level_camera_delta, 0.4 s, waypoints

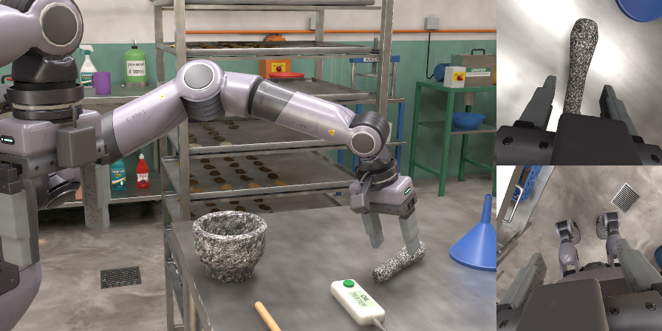R -194 214 519, 0 100 0, -49 0 -87, 94. L 256 377 875, 31 94 12, 70 -14 -70, 59. Camera 436, 0 26 96, 100 0 0

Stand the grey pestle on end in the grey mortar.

R500500500 L511536507499499500500
